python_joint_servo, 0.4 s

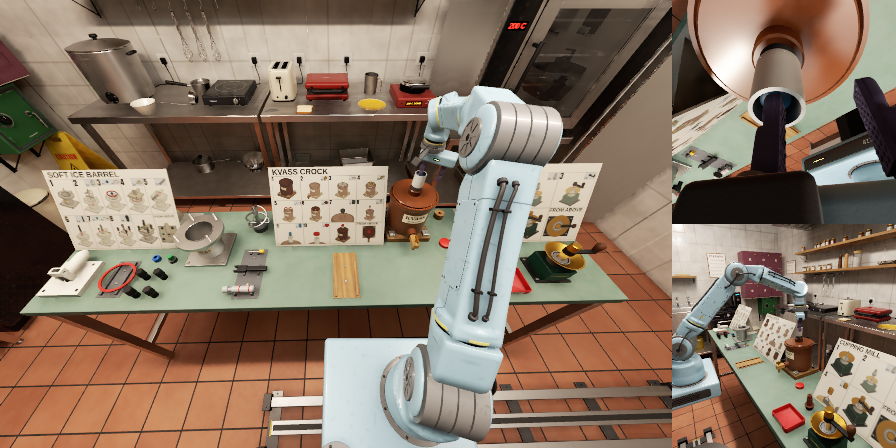R joints 14 36 6 76 -26 80 -1, 635 -103 274, 0 0 -100, -49 -87 0, 45. Torso joints 537. Base. Head 0 49. Camera 18 185 722, 66 0 -75, 0 -100 0
arm.servo_j([0.236, 0.632, 0.097, 1.329, -0.457, 1.401, -0.025])
arm.gripper.move(0.045)
torso.move(0.537)
base.move(0.000, 0.000, 0.000)
head.move(0.002, 0.852)

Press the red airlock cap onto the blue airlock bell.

arm.servo_j([0.238, 0.629, 0.097, 1.335, -0.456, 1.398, -0.026])
